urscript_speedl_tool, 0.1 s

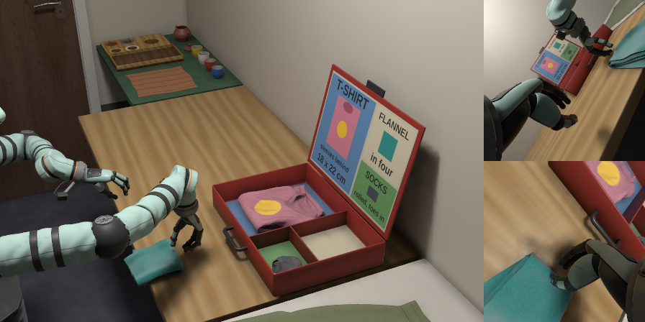R -187 1061 1353, -51 83 -21, 77 55 31, 24, tips 13 21 104, 17 58 105, 3 58 105. L -369 1005 1521, 47 86 19, -88 47 1, 22, tips 13 -22 104, 18 -57 106, 3 -57 105. Base. Camera 1882, -1 51 86, 100 2 0

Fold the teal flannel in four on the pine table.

speedl(in_tool([-0.002, -0.011, -0.033, -0.32, -0.04, -0.03]), a=5) # right
rq_move(179) # right
set_thumb([0.000, 0.000, 0.000]) # right
set_index([0.000, 0.000, 0.000]) # right
set_middle([0.000, 0.000, 0.000]) # right
speedl(in_tool([0.000, 0.000, 0.000, 0.00, 0.00, 0.00]), a=5) # left
rq_move(184) # left
set_thumb([0.000, 0.000, 0.000]) # left
set_index([0.000, 0.000, 0.000]) # left
set_middle([0.000, 0.000, 0.000]) # left
set_base([0.000, 0.000, 0.00])
